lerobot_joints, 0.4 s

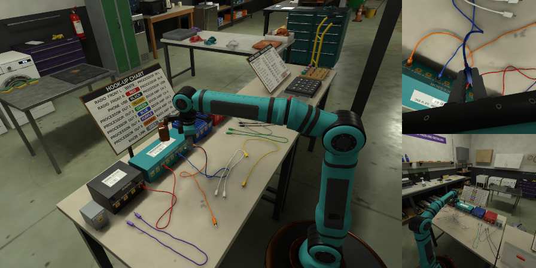R joints 4 3 87 1 90 -30, 683 -40 176, 0 1 -100, -44 90 1, 12. Base. Camera 362 738 815, 27 -78 -57, -96 -29 -5
{"j1.pos": 3.9, "j2.pos": 2.6, "j3.pos": 86.8, "j4.pos": 0.5, "j5.pos": 90.5, "j6.pos": -30.1, "grip.pos": 11, "forward.pos": 0.0, "left.pos": 0.0, "turn_left.pos": 0.0}

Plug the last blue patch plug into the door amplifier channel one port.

{"j1.pos": 15.3, "j2.pos": 4.1, "j3.pos": 87.3, "j4.pos": -0.1, "j5.pos": 88.7, "j6.pos": -17.3, "grip.pos": 0, "forward.pos": 0.1, "left.pos": -0.1, "turn_left.pos": 0.0}
